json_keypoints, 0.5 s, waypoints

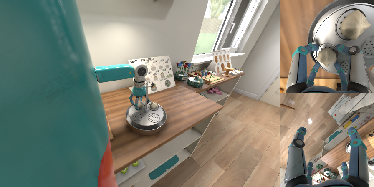R 412 -74 505, 0 0 -100, 0 100 0, 126, tips 0 -73 123, 72 0 123, 0 72 123, -72 0 123. L 340 470 73, 0 0 -100, 70 -72 -1, 62, tips 0 38 123, 37 0 123, 0 -37 123, -37 0 123. Base. Head 60 32. Camera 121 78 428, 42 74 -53, 87 -50 0
{"right": {"points": [412.7, -73.7, 625.1, 412.4, -146.7, 505.0, 412.3, -0.6, 505.1], "thumb": [0.0, -72.6, 123.2], "index": [72.4, 0.0, 123.3], "middle": [0.0, 72.4, 123.3], "ring": [-72.4, 0.0, 123.3]}, "left": {"points": [340.4, 469.6, 192.6, 368.3, 440.7, 72.3, 311.4, 499.6, 72.9], "thumb": [0.0, 38.3, 123.3], "index": [36.8, 0.0, 123.2], "middle": [0.0, -37.0, 123.2], "ring": [-37.5, 0.0, 123.4]}, "base": [0.0, 0.0, 0.000], "head": [1.048, 0.557]}

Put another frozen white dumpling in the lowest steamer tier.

{"left": {"points": [311.4, 519.0, 241.9, 341.3, 492.9, 121.6, 281.4, 547.5, 122.2], "thumb": [0.0, 37.8, 123.4], "index": [37.7, 0.0, 123.1], "ring": [-37.4, 0.0, 123.7]}, "head": [1.046, 0.558]}
